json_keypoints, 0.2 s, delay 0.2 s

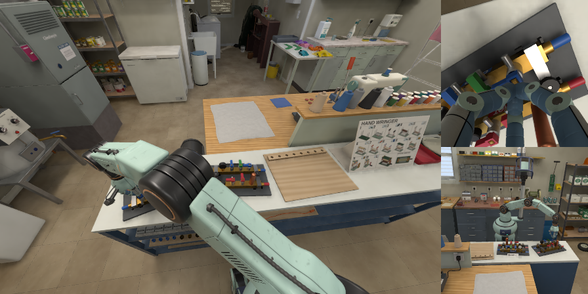R 380 533 112, 0 0 -100, 68 73 0, 0, tips 0 -5 147, 5 4 147, -6 4 147. Base. Head -6 47. Camera 51 202 715, 68 -7 -73, -11 -99 0
{"arm": {"points": [379.2, 532.9, 231.8, 372.8, 525.5, 111.8, 386.4, 540.1, 111.8], "thumb": [0.0, -5.1, 147.2], "index": [5.4, 4.2, 147.4], "middle": [-5.9, 4.2, 146.8]}, "base": [0.0, 0.0, 0.000], "head": [-0.106, 0.821]}

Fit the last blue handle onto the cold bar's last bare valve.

{"arm": {"points": [379.5, 532.8, 241.2, 373.0, 525.4, 121.2, 386.7, 540.0, 121.3], "thumb": [0.0, -5.0, 145.1], "index": [2.7, 2.3, 144.6], "middle": [-4.6, 3.4, 145.0]}, "base": [0.0, 0.1, 0.000], "head": [-0.108, 0.821]}
